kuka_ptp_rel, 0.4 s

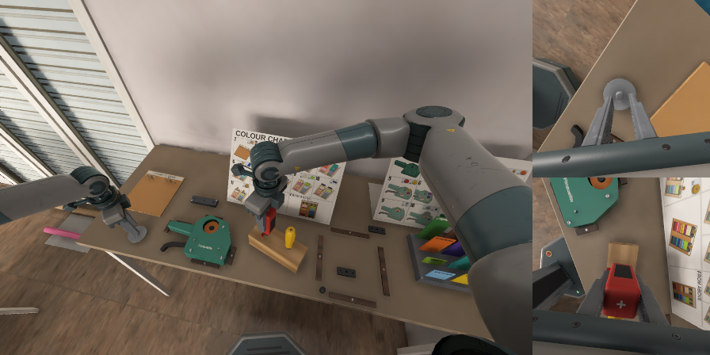R joints 80 21 -100 115 -104 82 45, 475 -26 160, 0 0 -100, 78 -62 0, 42. L joints 65 62 -94 96 74 -65 -24, 541 448 46, 0 0 -100, 88 48 0, 28. Torso joints 899. Base. Camera 135 -2 761, 65 -4 -76, -6 -100 0

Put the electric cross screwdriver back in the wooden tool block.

R: PTP_REL {A1 -0.07, A2 -0.10, A3 -0.09, A4 0.00, A5 -0.10, A6 0.06, A7 0.09}
R: GRIP(53.8)
